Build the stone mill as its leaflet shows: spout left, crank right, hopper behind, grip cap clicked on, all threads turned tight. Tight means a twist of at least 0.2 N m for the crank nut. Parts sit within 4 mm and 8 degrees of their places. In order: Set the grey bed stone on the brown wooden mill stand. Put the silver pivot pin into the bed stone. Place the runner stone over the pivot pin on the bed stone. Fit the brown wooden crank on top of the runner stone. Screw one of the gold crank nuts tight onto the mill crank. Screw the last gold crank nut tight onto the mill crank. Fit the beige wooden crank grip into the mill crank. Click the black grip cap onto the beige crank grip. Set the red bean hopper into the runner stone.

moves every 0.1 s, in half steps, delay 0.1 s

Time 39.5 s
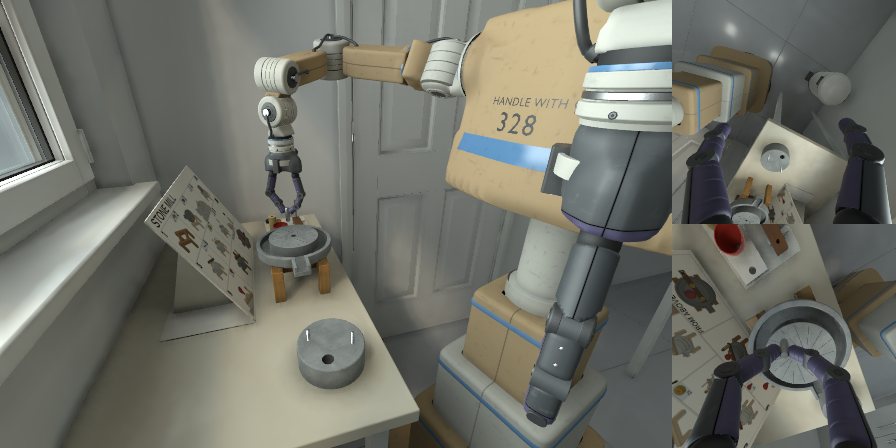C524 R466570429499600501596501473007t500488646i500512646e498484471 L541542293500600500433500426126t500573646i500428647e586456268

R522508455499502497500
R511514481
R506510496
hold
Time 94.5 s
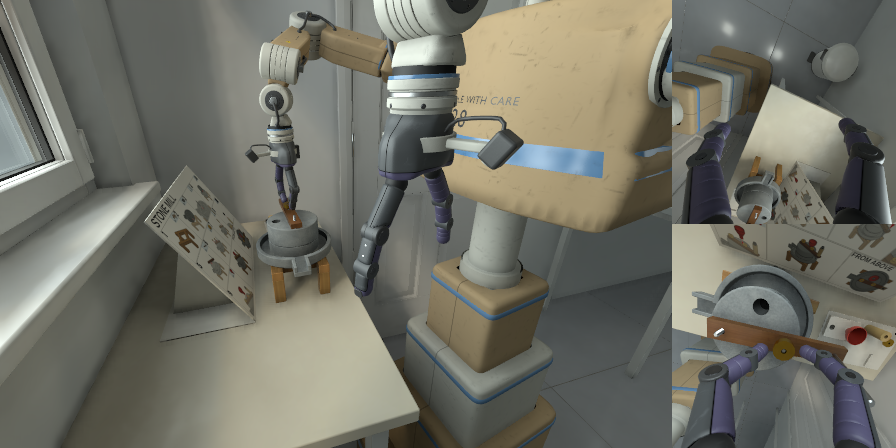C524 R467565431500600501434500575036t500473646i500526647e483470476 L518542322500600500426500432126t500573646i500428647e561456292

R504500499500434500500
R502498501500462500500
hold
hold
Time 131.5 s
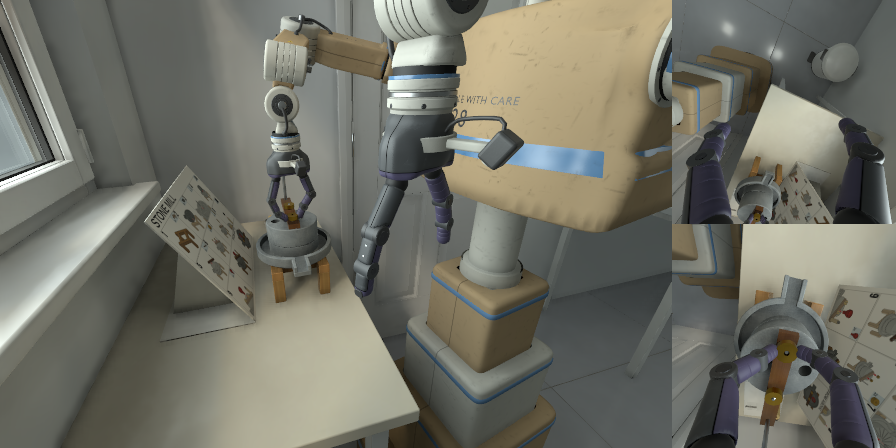C524 R473566411501600502409501459018t500485645i500520646e479475459 L518542322500600500426500432126t500573646i500428647e561456292

hold
R502498501500496500500t500514494i500478492
R502498501500494500500t500499500i500499500
R503498499500492500500t500498500i500502500
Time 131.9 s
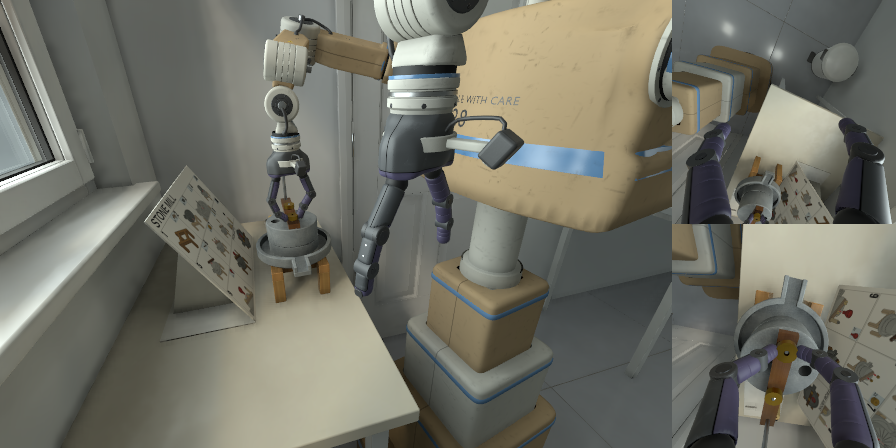C524 R472566411500600501409501458019t500485645i500520646e479475459 L518542322500600500426500432126t500573646i500428647e561456292

R503498499500488500500t500497500i500504500
R502498501500470500500t500491500i500507500
R502494501500448500500t500490500i500507500
R500492500500420500500i500502500e505484491
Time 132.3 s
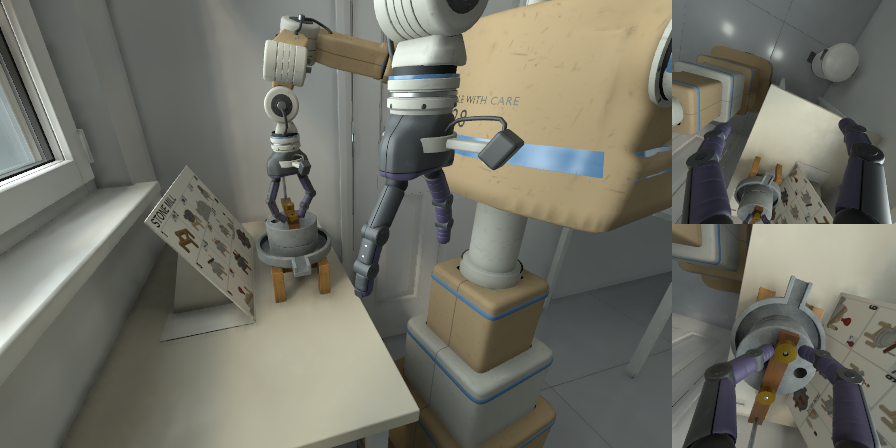C524 R472566411500600502418501443031t500478646i500526647e479475459 L518542322500600500426500432126t500573646i500428647e561456292

R500490500500400500500t500497500e506480489
R502490501502390501500e506482489
R503492499502388501500e505482491
R503494499500386500500e505484491
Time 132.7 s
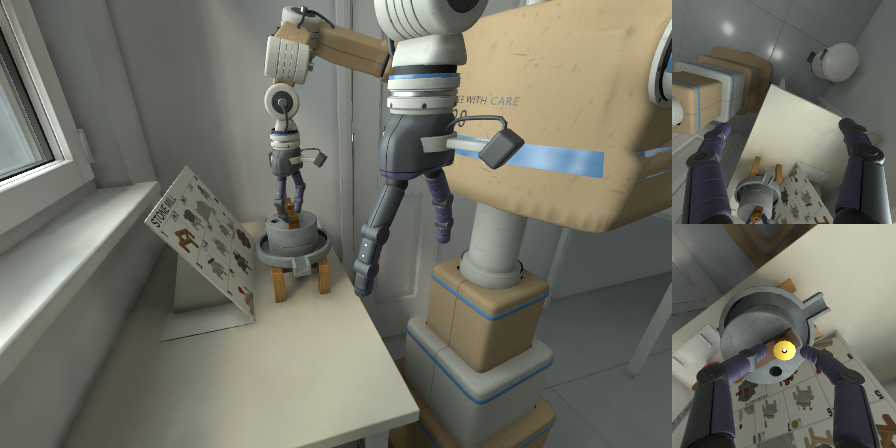C524 R472564411499600502478502402038t500473646i500527647e480471458 L518542322500600500426500432126t500573646i500428647e561456292

R502494501500390500500
R504496501500388500500
R504498501500386500500
R504498501502386501500
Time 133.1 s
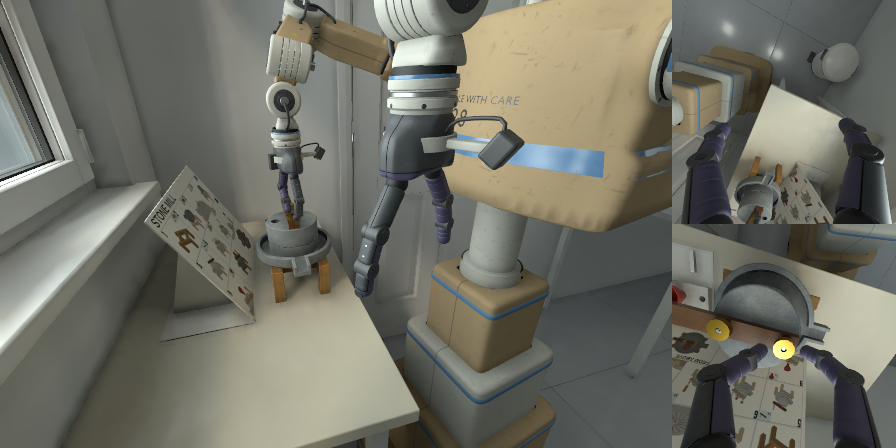C524 R472564411498600500565502424037t500473646i500527647e481468458 L518542322500600500426500432126t500573646i500428647e561456292

R503496499502386501500
R502496501500388500500
R502496501500388500500e501502498
R504498501502388501500e497510503
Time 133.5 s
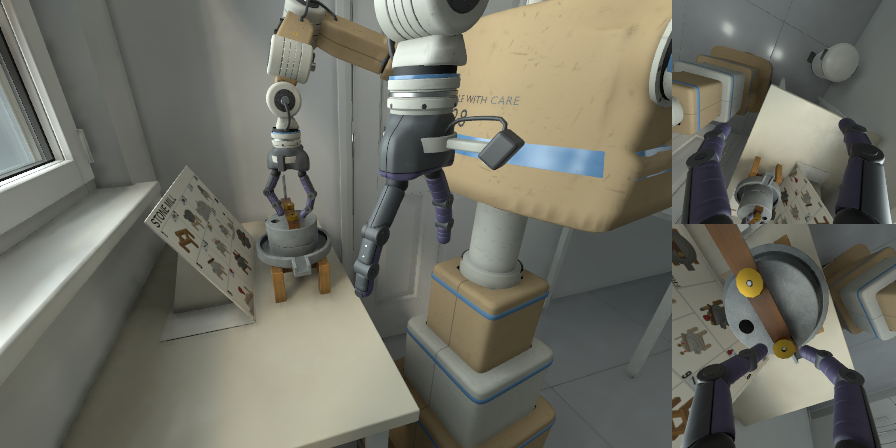C524 R472564411498600499600502497037t500473646i500527647e482466458 L518542322500600500426500432126t500573646i500428647e561456292

R504498501502388501500
R502498501500386500500
R503496499500388500500e498504499
R502496501500388500500
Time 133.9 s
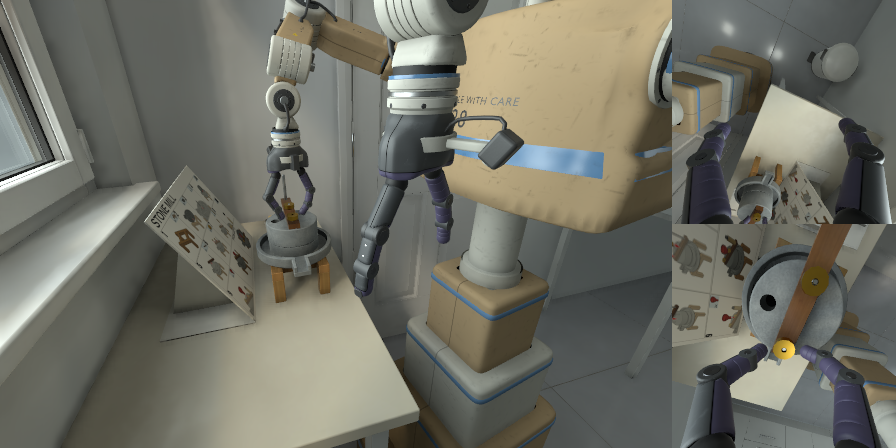C524 R472564411499600499570502571037t500473646i500527647e482467459 L518542322500600500426500432126t500573646i500428647e561456292

R502498501500386500500e496508499
R502498501500386500500
R502498501502388501500
R503498499500390500500e499506491
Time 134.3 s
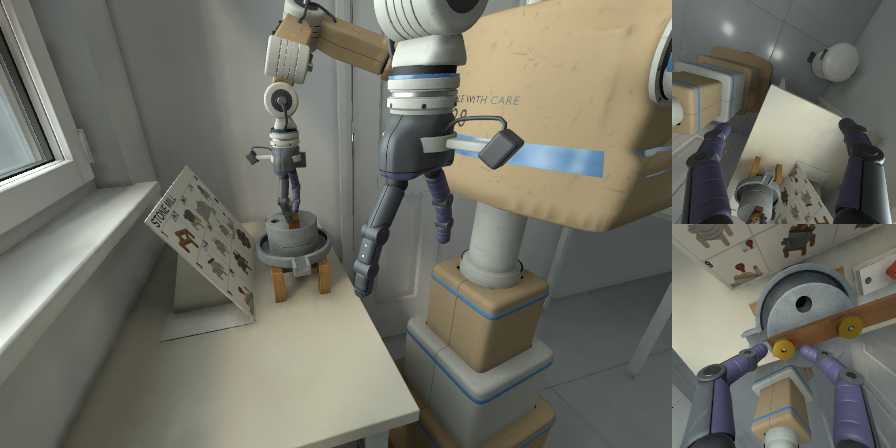C524 R472564411500600499504501600037t500473646i500527647e482467459 L518542322500600500426500432126t500573646i500428647e561455292

R504502499500388500500
R504504501500386500500e496512492
R502502501500392500500
R502502501500408500500
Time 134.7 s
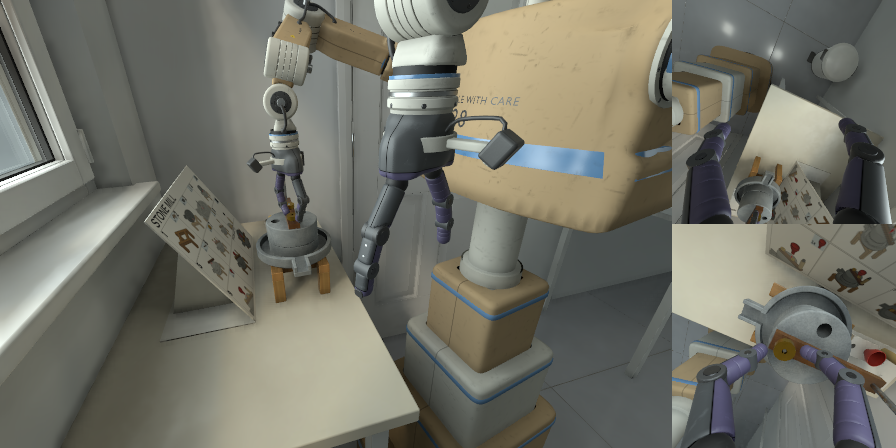C524 R472565411501600500429501571037t500473646i500527647e481468458 L518542322500600500426500432126t500573646i500428647e561456292

R502500501500432500500
R504500501500462500500
R503498499500486500500
hold
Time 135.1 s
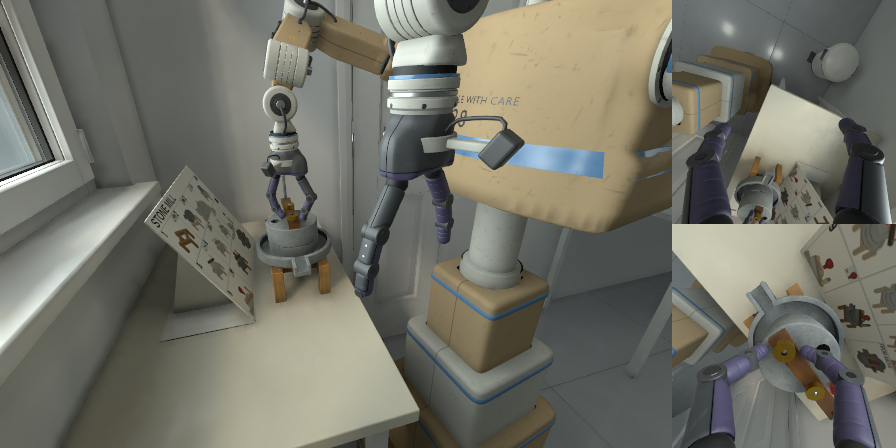C524 R472566411501600500407501536037t500473646i500527647e482467457 L518542322500600500426500432126t500573646i500428647e561456292

hold
Rt500504500i500495500
R504496501
Rt500504500i500495500
Rt500504500i500495500
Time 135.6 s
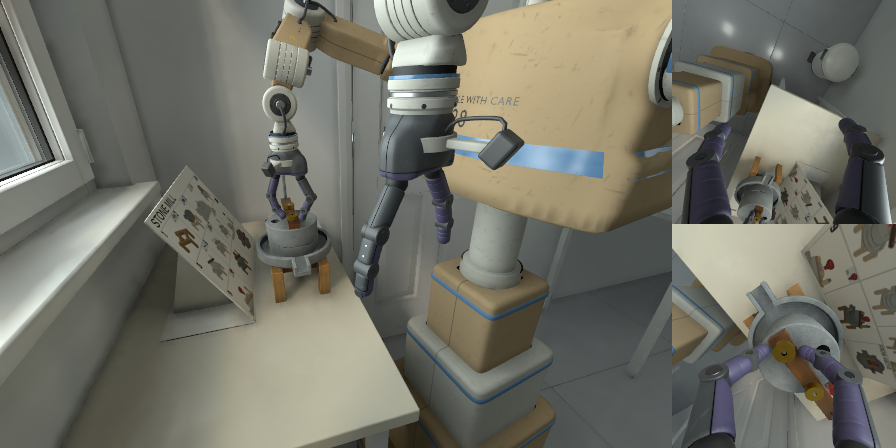C524 R472566411501600501406501535032t500476646i500524647e482467456 L518542322500600500426500432126t500573646i500428647e561456292

Rt500504500i500495500
Rt500504500i500495500
Rt500504501i500500499
Rt500499500i500498499
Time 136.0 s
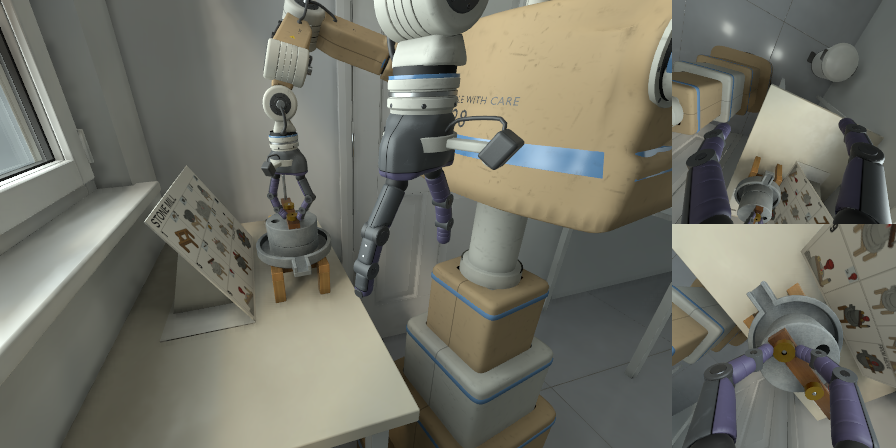C524 R472565411501600501406501535023t500480646i500520646e482467456 L518542322500600500426500432126t500573646i500428647e561456292

Rt500510496i500483493
Rt500520491i500468485
R502498501500504500500t500527486i500460477
R504496501499526502500
R504496501499552502500
R504496501500580500500
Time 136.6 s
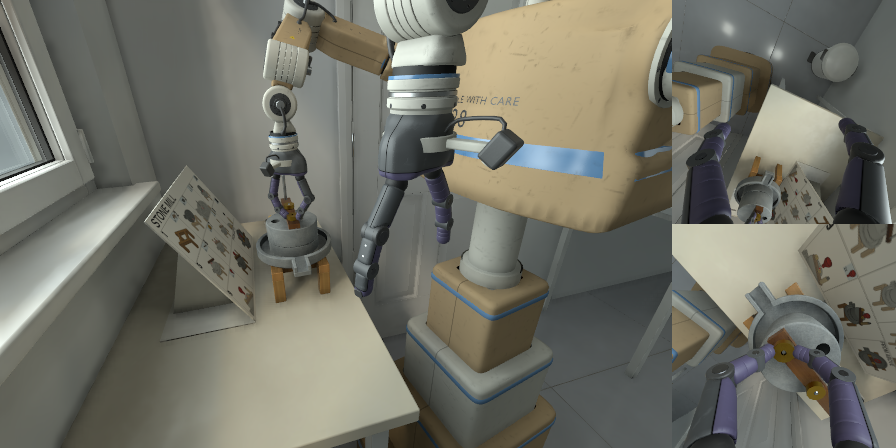C524 R472566411501600500410501543018t500482645i500517646e482467457 L518542322500600500426500432126t500573646i500428647e561456292

R504496501500602500500
R504496501500612500500
R504496501500614500500
R506496502500612500500
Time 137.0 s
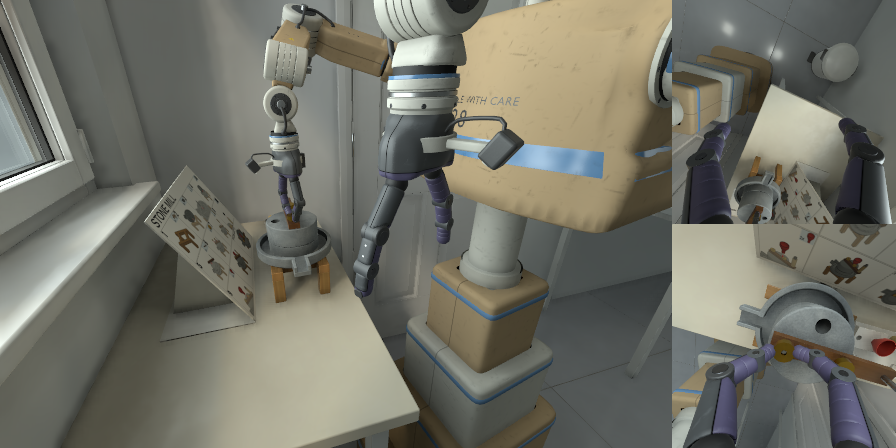C524 R472566411501600499458501591018t500482645i500517646e480471459 L518542322500600500426500432126t500573646i500428647e561456292

R505496504499614502500
R505496504499614502500
R506496502500612500500e497508501
R506498502500614500500
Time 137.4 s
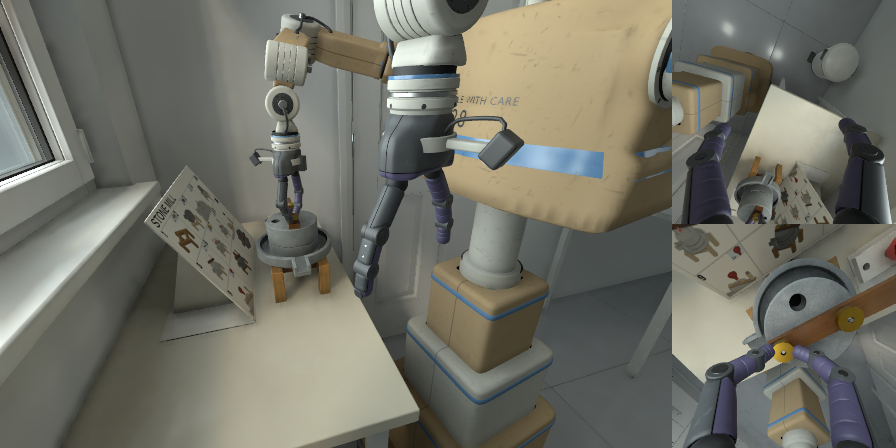C524 R472566411499600499548502588018t500482645i500517646e479475461 L518542322500600500426500432126t500573646i500428647e561456292

R504496501500612500500e500498494
R503496503500614500500
R504496501500614500500e499500496
R504496501500612500500e502490494
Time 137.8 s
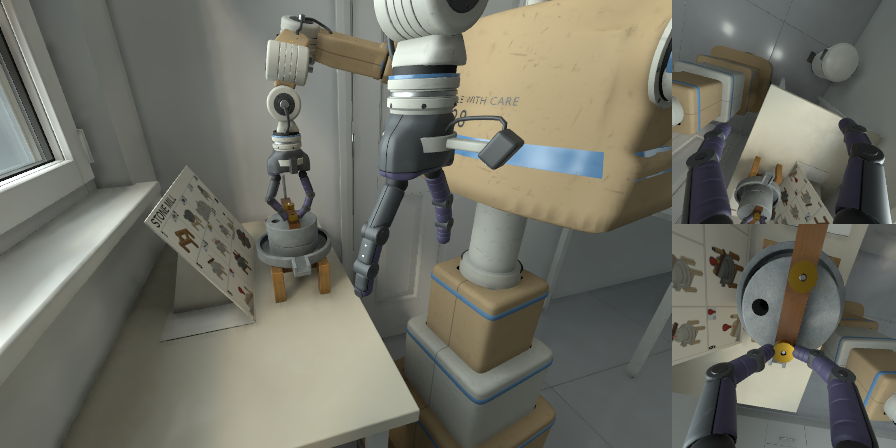C524 R472566411498600499595502532018t500482645i500517646e479475461 L518542322500600500426500432126t500573646i500428647e561456292

R503496503499614502500
R504498501499612502500e498504493
R504498501500612500500e501494492
R504496501500612500500
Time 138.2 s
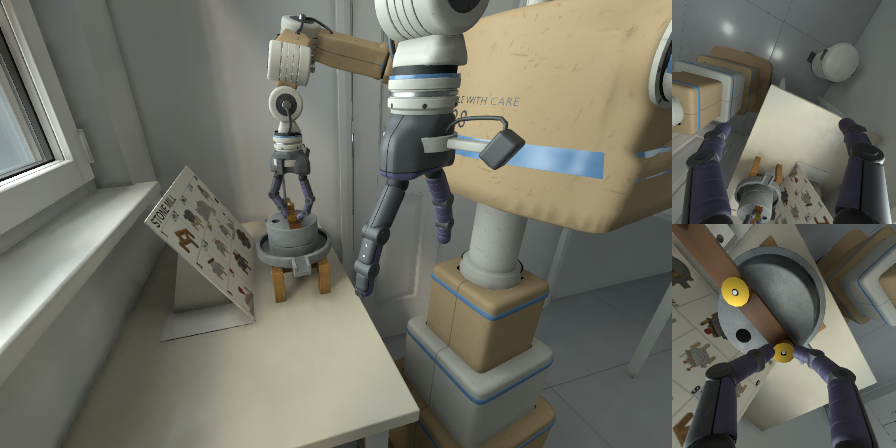C524 R472566411498600500582502443018t500482645i500517646e479474460 L518542322500600500426500432126t500573646i500428647e561456292

R504496501500614500500e498506493
R503498503500612500500e501496492
R504498501500614500500
R504496501500614500500e499504497
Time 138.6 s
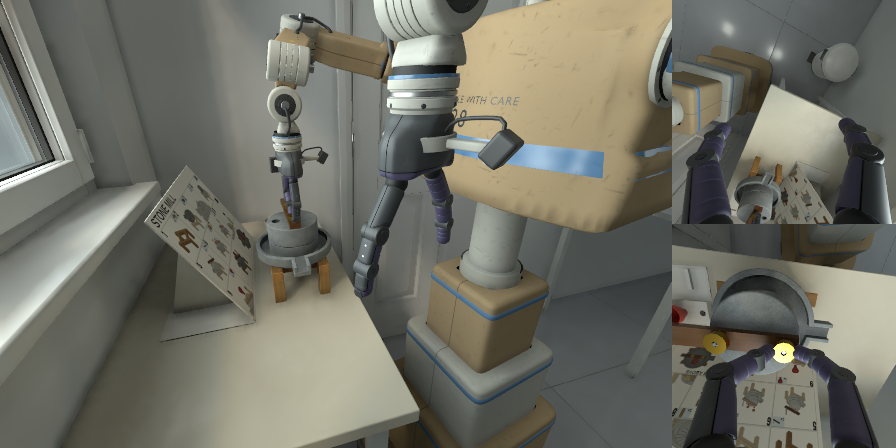C524 R472566411498600501524502403018t500482645i500517646e479474459 L518542322500600500426500432126t500573646i500428647e561455292

R504496501500614500500e501494496
R504498501500612500500
R504498501500608500500e497506501
R504496501500590500500
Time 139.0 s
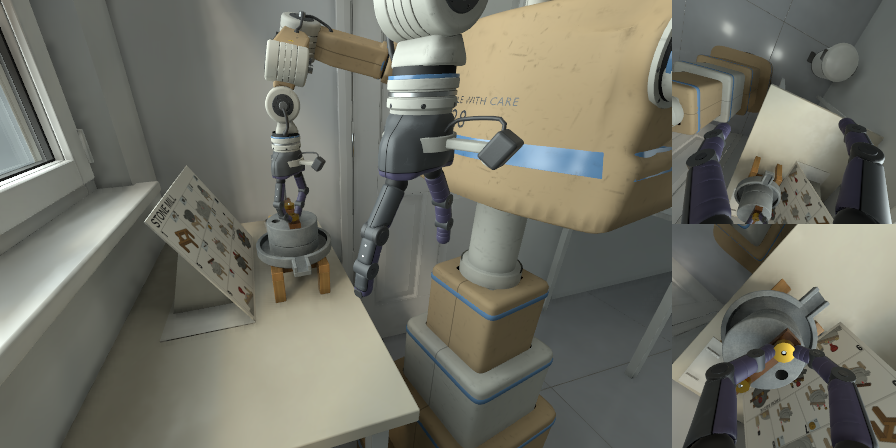C524 R472566411500600502443501418018t500482645i500517646e479474458 L518542322500600500426500432126t500573646i500428647e561456292

R504496501500570500500
R504498501500540500500
hold
hold
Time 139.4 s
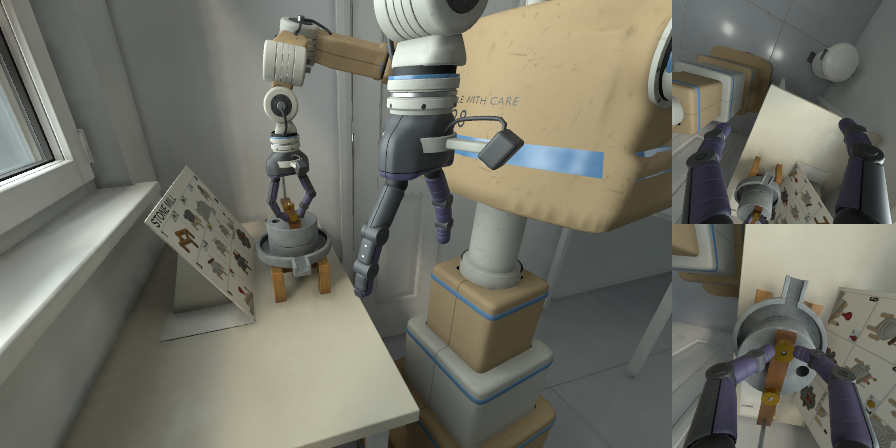C524 R472566411501600502410501456018t500482645i500517646e479476459 L518542322500600500426500432126t500573646i500428647e561456292

hold
R504496501500496500500t500514495i500479492
R504496501500494500500t500501500i500499500
R504498501500494500500t500498500i500502500
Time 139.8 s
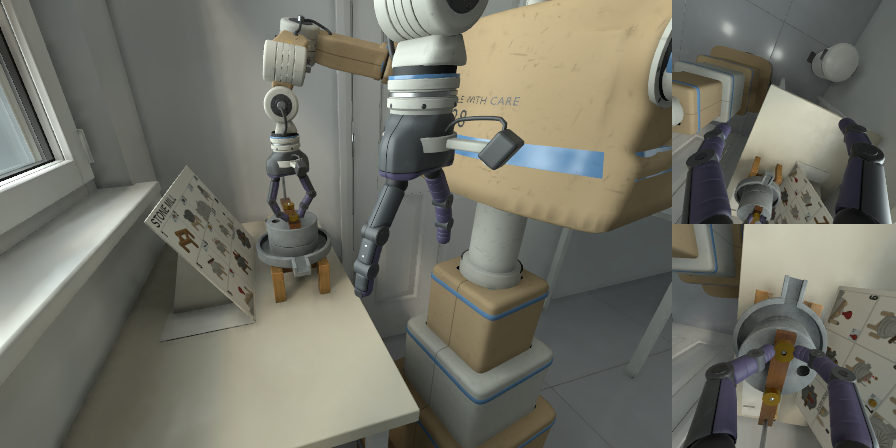C524 R472566411500600502410501456019t500482645i500518646e479476459 L518542322500600500426500432126t500573646i500428647e561456292

R504498501500488500500t500496500i500503500
R502496501500470500500t500493500i500506500
R502494501500448500500t500493501i500507500
R502492501500420500500e505482491
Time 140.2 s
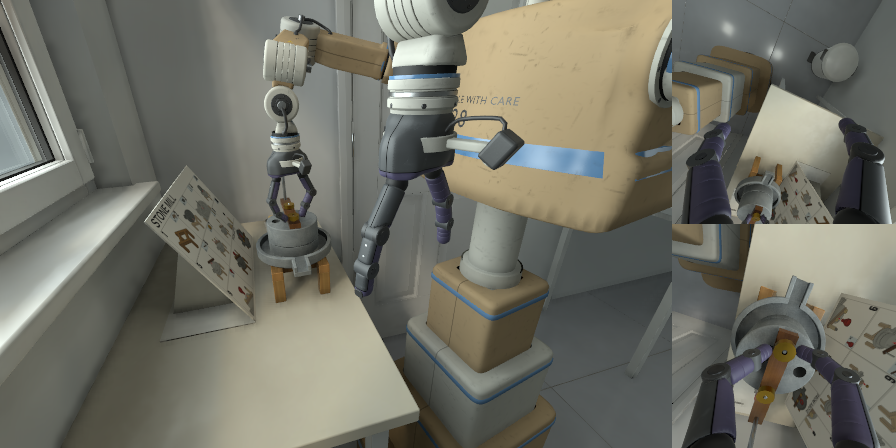C524 R472566411500600502419501442030t500476645i500523646e479475459 L518542322500600500426500432126t500573646i500428647e561456292

R503492499500398500500i500503500
R503490499502390501500
R502490501502386501500
R502494501500388500500
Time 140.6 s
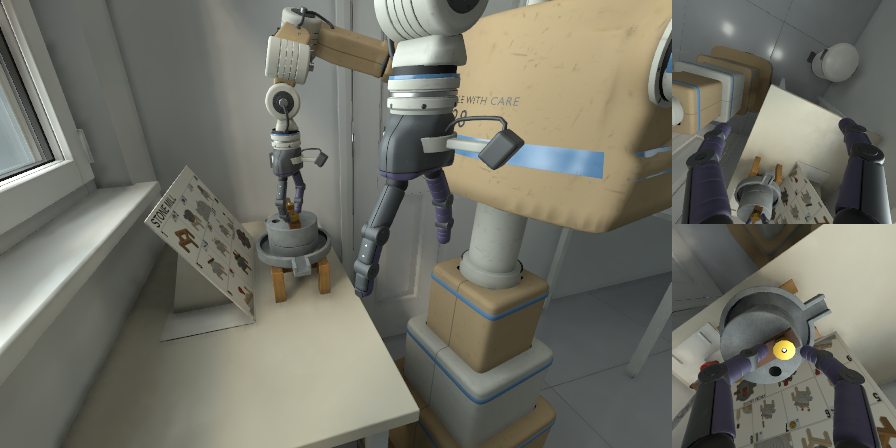C524 R472564411499600502480502402037t500473646i500527646e480472458 L518542322500600500426500432126t500573646i500428647e561456292

R503496499500390500500e506482496
R502496501500388500500
R502496501500390500500
R504498501502388501500
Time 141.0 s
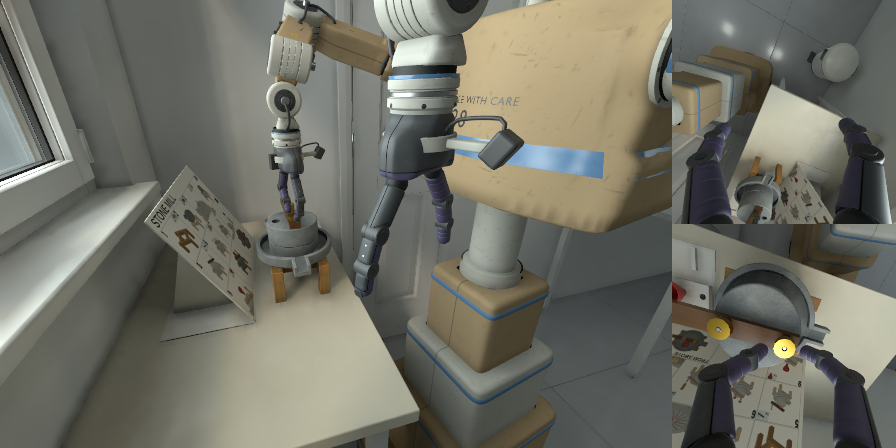C524 R472564411498600500567502426037t500473646i500527646e481468458 L518542322500600500426500432126t500573646i500428647e561456292

R502496501502388501500
R502496501500388500500
R503498499500390500500
R504498501502390501500e498506499
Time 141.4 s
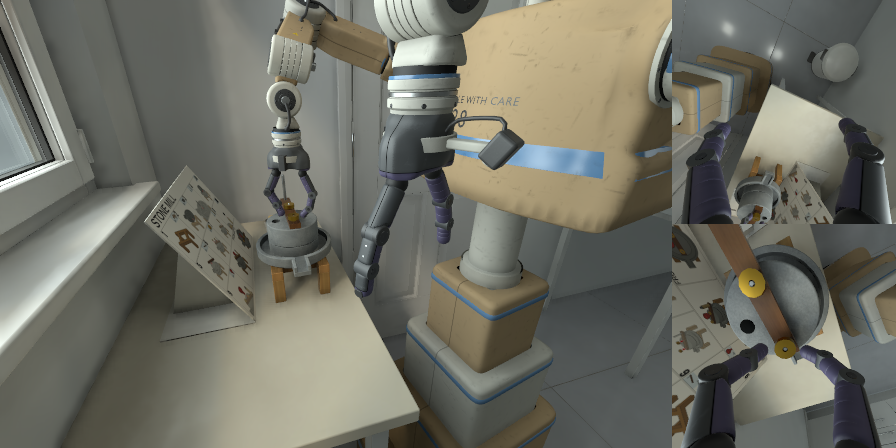C524 R472564411498600499599502489037t500473646i500527646e482466458 L518542322500600500426500432126t500573646i500428647e561456292

R502496501502388501500
R502496501500390500500
R503496499500390500500e496508501
R502496501500388500500
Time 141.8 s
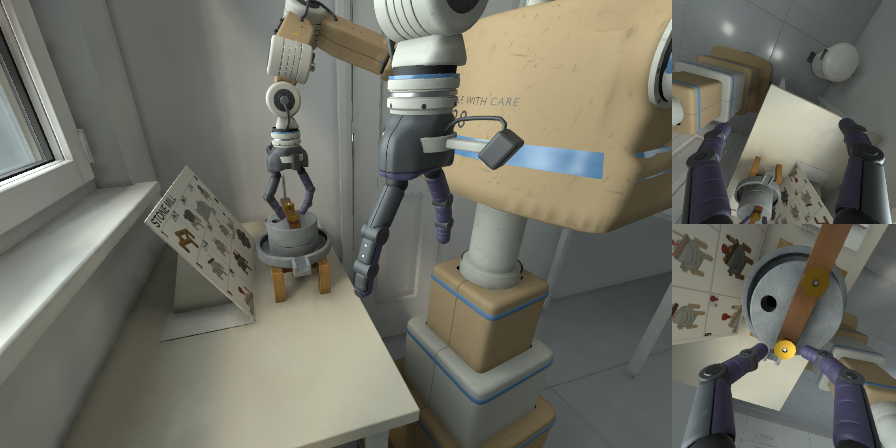C524 R472564411499600499575502566037t500473646i500527646e482466458 L518542322500600500426500432126t500573646i500428647e561456292

R502498501500390500500
R504498501500388500500e499504496
R504498501502386501500
R502500501502388501500
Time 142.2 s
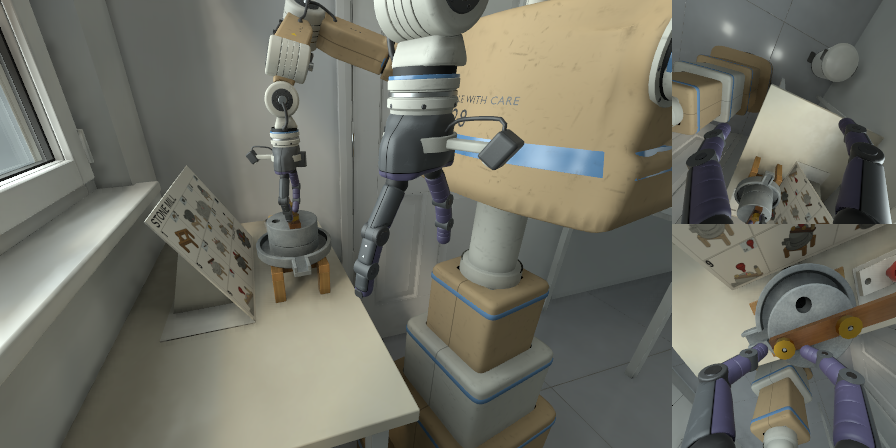C524 R472564411500600499503501600037t500473646i500527646e482467459 L518542322500600500426500432126t500573646i500428647e561456292

R503502499500386500500e496510494
R503502499500386500500
R502504501500392500500
R502502501500408500500
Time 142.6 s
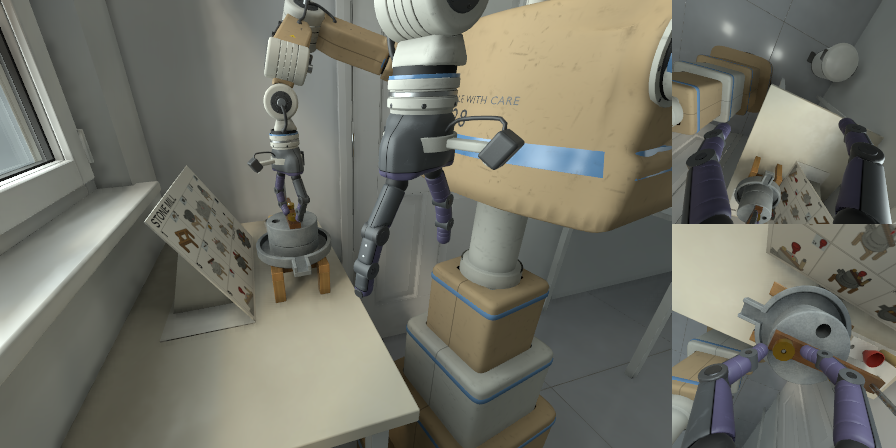C524 R472565411501600500428501569037t500473646i500527646e482467458 L518542322500600500426500432126t500573646i500428647e561455292

R504500501500434500500
R504498501500462500500
R504498501500486500500
hold
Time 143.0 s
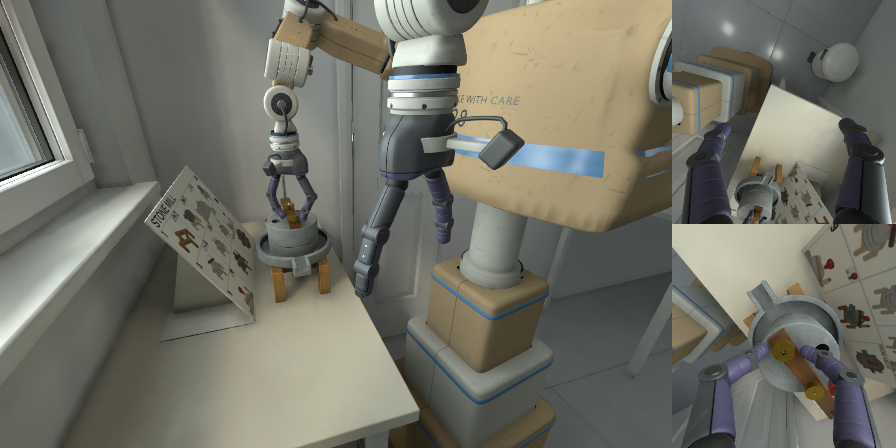C524 R472565411501600500406501534037t500473646i500527646e482466457 L518542322500600500426500432126t500573646i500428647e561456292

hold
Rt500505500i500495500
hold
Rt500505500
Rt500505500i500495500
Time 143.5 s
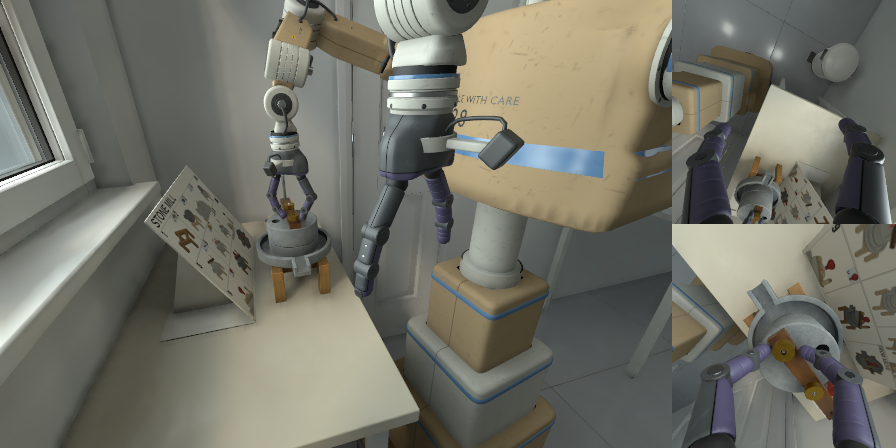C524 R472566411501600500406501533029t500477646i500523646e482466457 L518542322500600500426500432126t500573646i500428647e561456292

Rt500505500i500495500
Rt500505500
Rt500500499i500495500
Rt500506497i500492497
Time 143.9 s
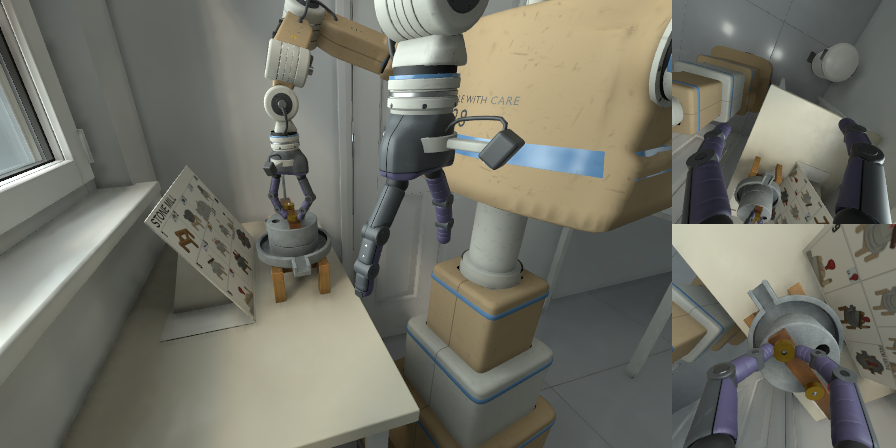C524 R472565411501600500406501534022t500480646i500518647e482466457 L518542322500600500426500432126t500573646i500428647e561456292

Rt500517493i500477490
Rt500528487i500464480
R503496499500504500500t500529485i500462477
R503496499500526500500t500529485
R502496501500552500500
R502496501499582502500t500528486
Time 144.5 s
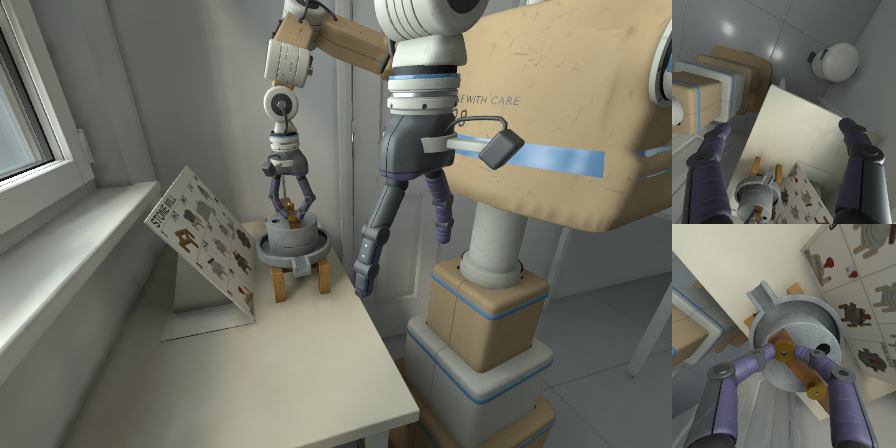C524 R472566411501600500409501541018t500483645i500517646e482466457 L518542322500600500426500432126t500573646i500428647e561456292

R504496501499602502500
R504496501500610500500e496512505
R504496501500614500500
R504496501500612500500
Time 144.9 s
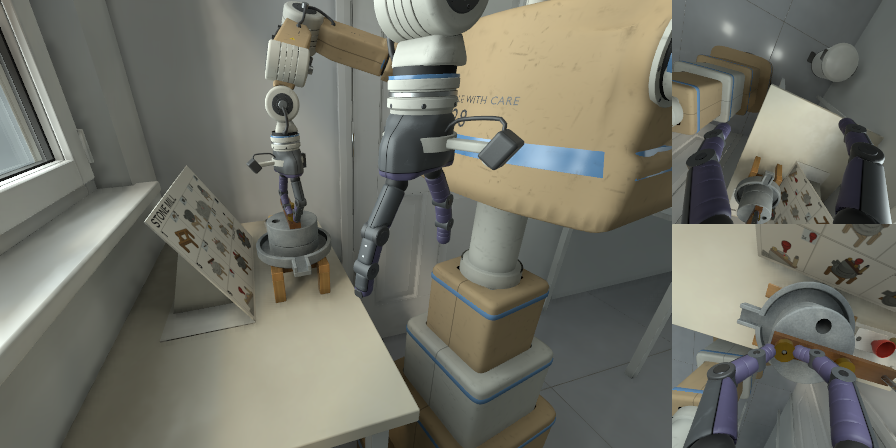C524 R472566411501600499466501594018t500483645i500517646e481470459 L518542322500600500426500432126t500573646i500428647e561456292

R506496502500612500500
R506496502500614500500
R506496502499614502500e497510503
R506496502499612502500
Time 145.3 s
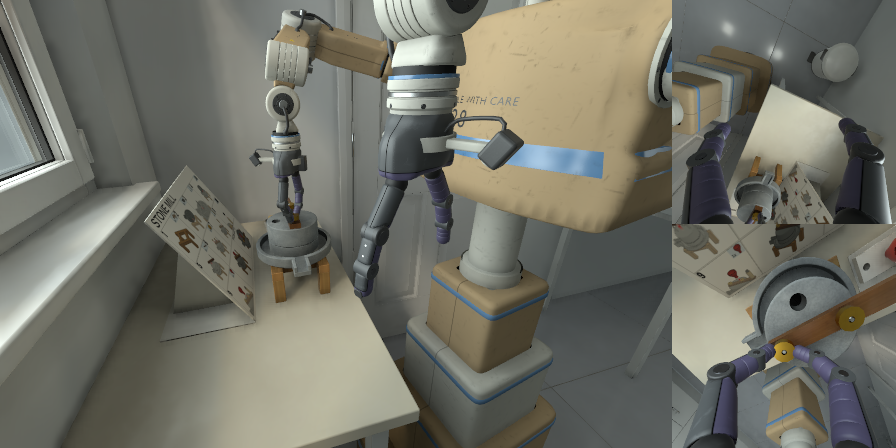C524 R472566411500600499547501588018t500483645i500517646e480473461 L518542322500600500426500432126t500573646i500428647e561456292

R506496502500610500500
R506496502500614500500
R504498501500612500500e501496492
R504498501498614499500
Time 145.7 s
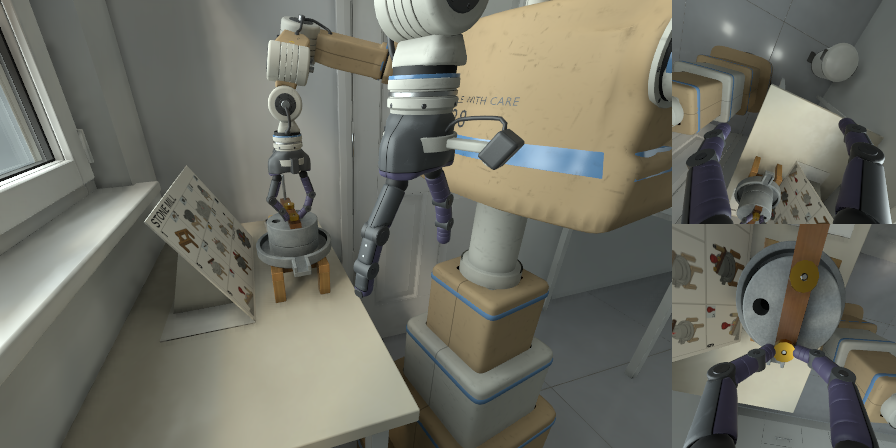C524 R472566411498600499594502535018t500483645i500517646e479475461 L518542322500600500426500432126t500573646i500428647e561456292

R504496501500612500500e499504491
R504496501500614500500e501492490
R504496501500612500500
R504496501500614500500
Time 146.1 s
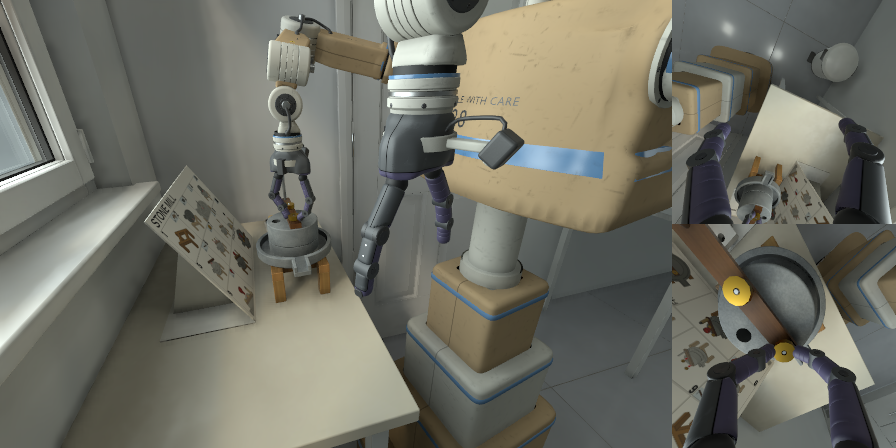C524 R472566411498600500589502454018t500483645i500517646e479474460 L518542322500600500426500432126t500573646i500428647e561456292

R504498501500612500500e501496490
R504498501499614502500
R504496501499614502500e499500496
R504496501500614500500e501496492
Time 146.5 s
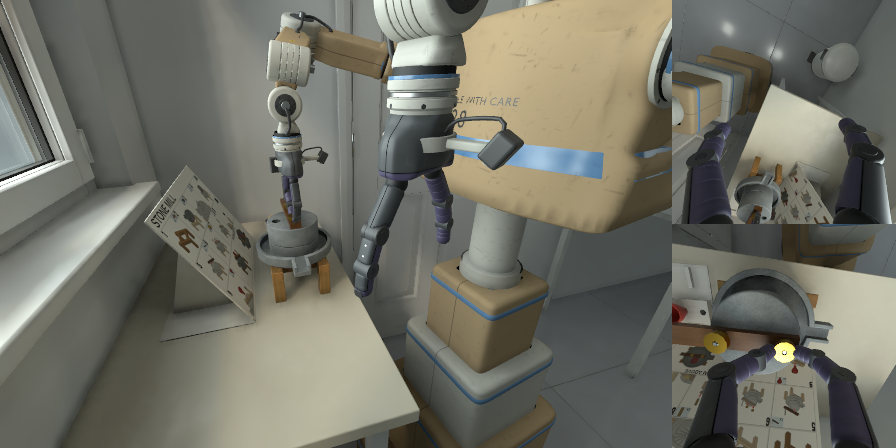C524 R473566411498600502525502403018t500483645i500518646e479474459 L518542322500600500426500432126t500573646i500428647e561456292

R504498501500614500500
R504496501500612500500e498506499
R502496501498610499500
R502498501499592502500
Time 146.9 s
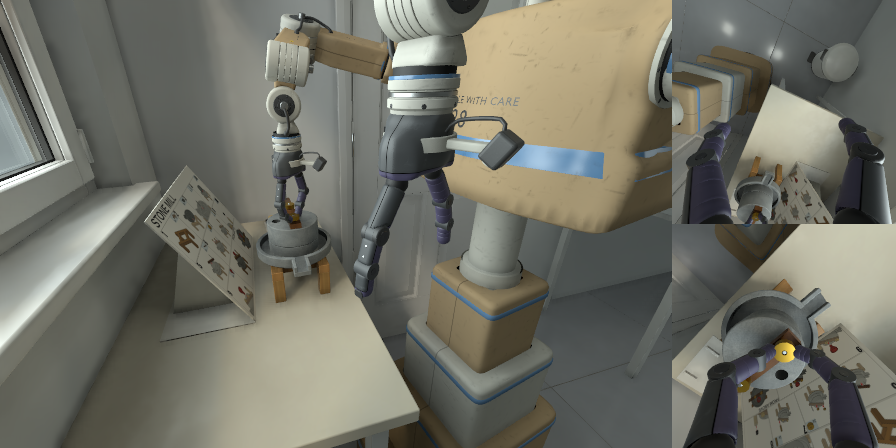C524 R473566411500600502445502417018t500483645i500518646e479474459 L518542322500600500426500432126t500573646i500428647e561456292

R502496501499570502500
R504496501500540500500
hold
hold
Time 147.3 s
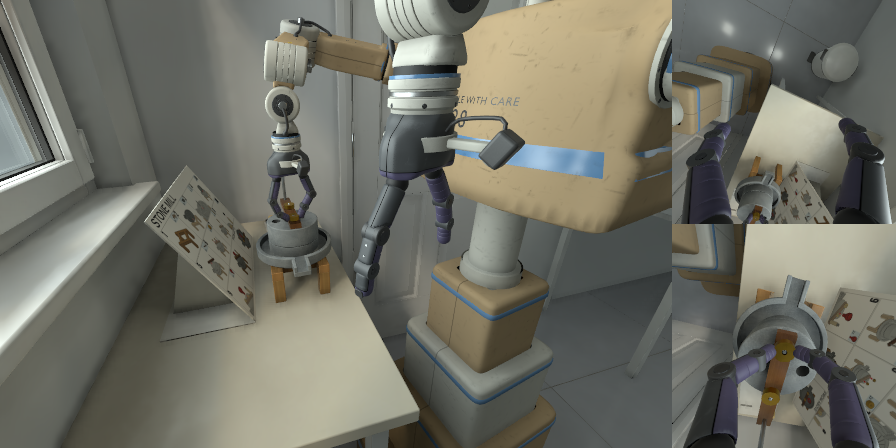C524 R473566411500600502410501456018t500483645i500518646e479477459 L518542322500600500426500432126t500573646i500428647e561456292

hold
R502496501500496500500t500521491i500469485
R502496501500494500500t500507497i500489496
R504498501500494500500t500499500i500501500
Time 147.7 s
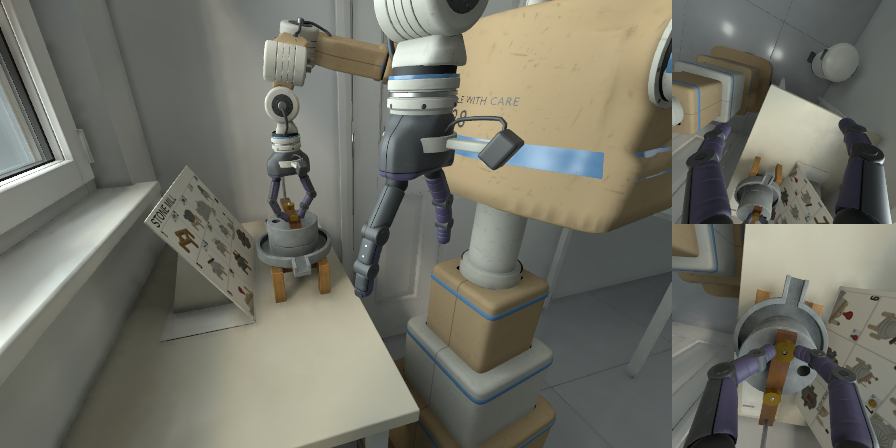C524 R473566411501600502411501455018t500483645i500518646e479477459 L518542322500600500426500432126t500573646i500428647e561456292

R504498501500490500500t500497500i500503500
R502496501500470500500t500495500i500504500
R502494501500446500500t500492500i500507500e503488491
R503492499500420500500
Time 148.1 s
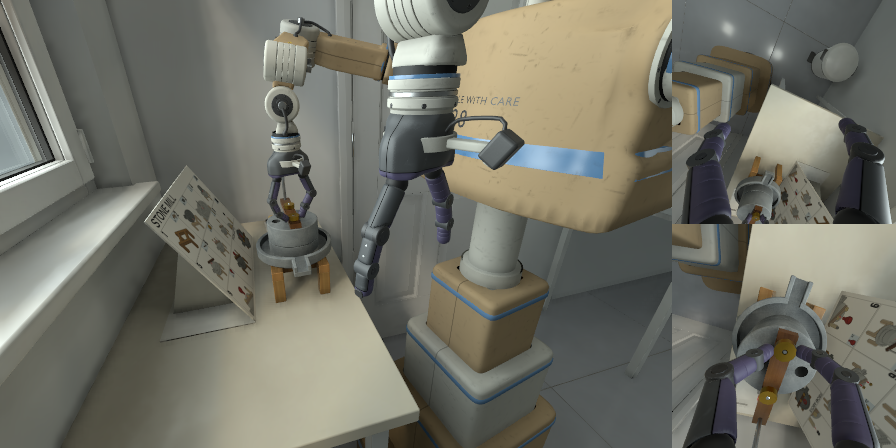C524 R473566412500600502420501440027t500478646i500522646e479475459 L518542322500600500426500432126t500573646i500428647e561456292

R503492499500400500500i500504500
R503490499500390500500i500501500
R502492501500386500500e506478494
R502494501502388501500
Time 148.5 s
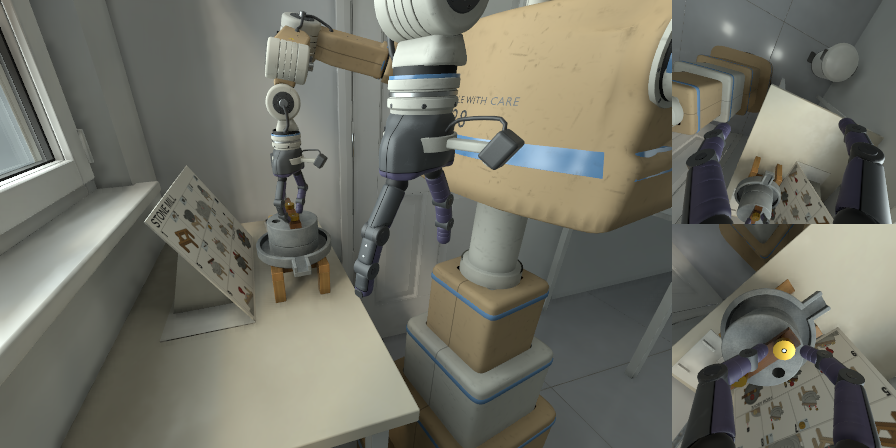C524 R472565411499600502471501404037t500473646i500527646e480473459 L518542322500600500426500432126t500573646i500428647e561456292

R504494499502390501500
R503496499500388500500
R502496501500388500500
R501498503500388500500e506484494
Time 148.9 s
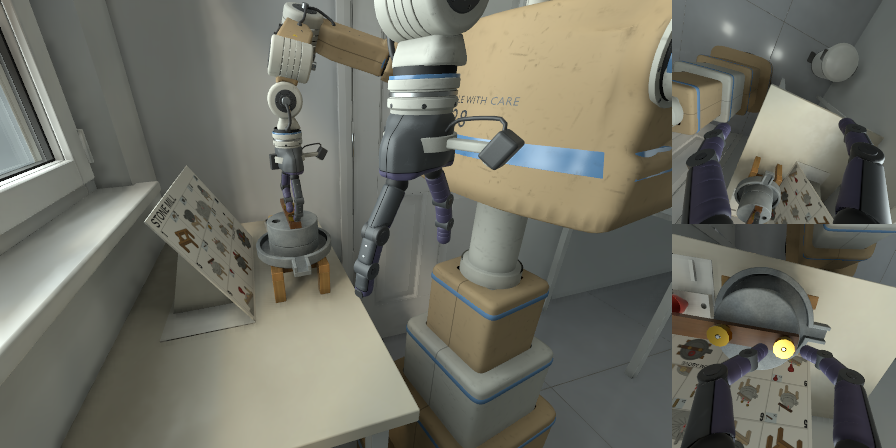C524 R472564411498600501551502414037t500473646i500527646e481469458 L518542322500600500426500432126t500573646i500428647e561456292

R502498501500390500500
R502496501502386501500
R504496499502386501500e498504499
R504496501500390500500
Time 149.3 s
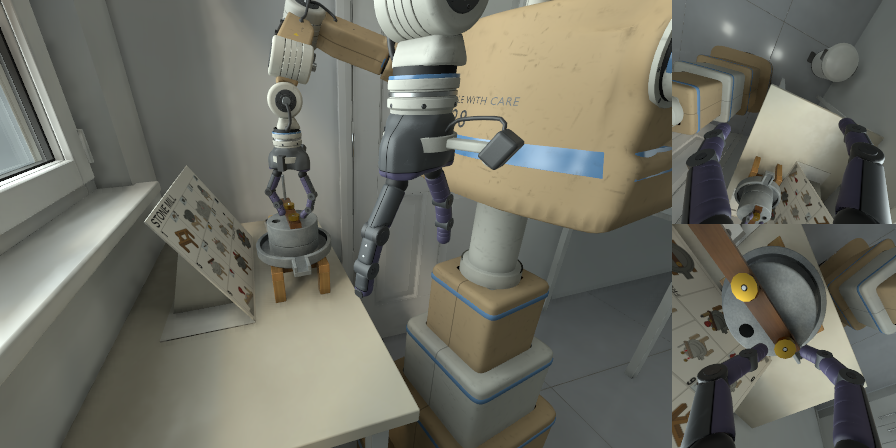C524 R472564411498600500599502490037t500473646i500527646e482466458 L518542322500600500426500432126t500573646i500428647e561456292

R502498501500388500500
R502498501500388500500e498504499
R502496501502390501500
R502496501502388501500e499504497
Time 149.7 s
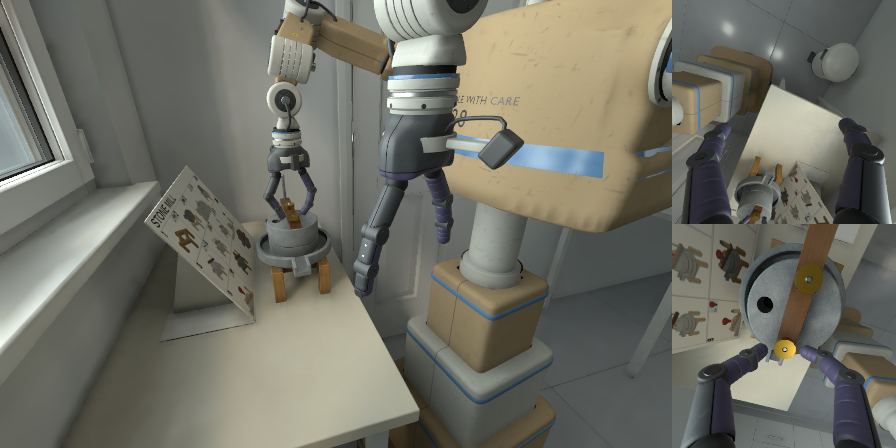C524 R472564411499600499581502559037t500473646i500527646e482467459 L518542322500600500426500432126t500573646i500428647e561456292

R504496499500390500500
R504498501500388500500
R502498501500388500500e497508497
R502500501500388500500
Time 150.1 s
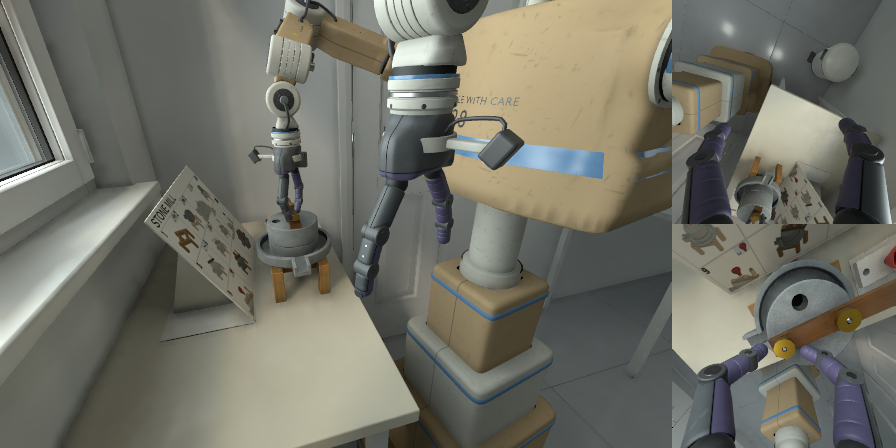C524 R472564411500600499512501599037t500473646i500527646e482466459 L518542322500600500426500432126t500573646i500428647e561456292

R502502501502388501500
R503502499502388501500e497508490
R504504499500392500500
R504504501500410500500
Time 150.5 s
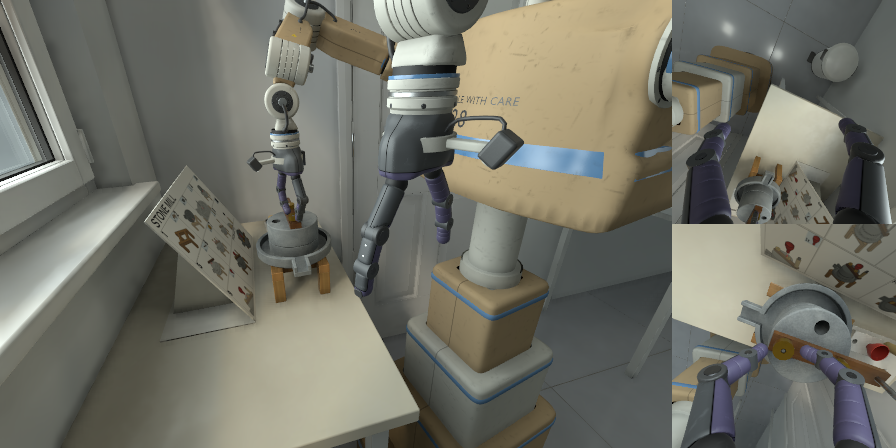C524 R472565411501600500434500575037t500473646i500527646e482467458 L518542322500600500426500432126t500573646i500428647e561456292

R502500501500430500500
R502498501500464500500
R502498501500488500500
hold
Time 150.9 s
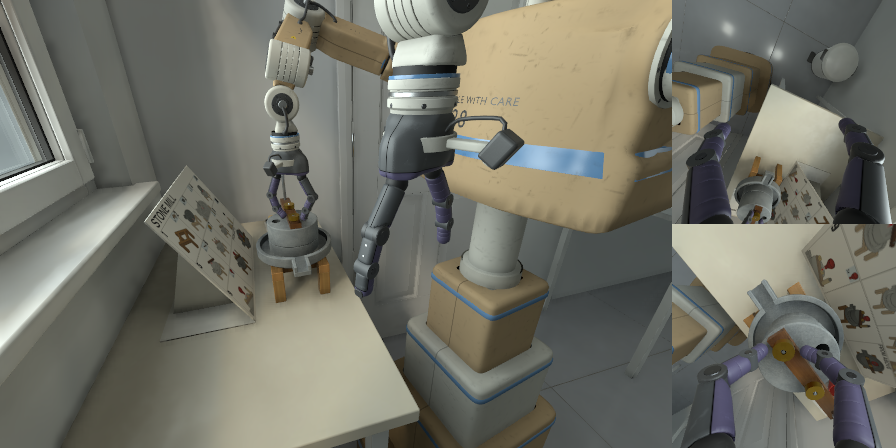C524 R472566411501600500406501533037t500473646i500527646e482467457 L518542322500600500426500432126t500573646i500428647e561456292

R503498499500500500500
Rt500504500i500495500
R504496501
R504496501t500504500
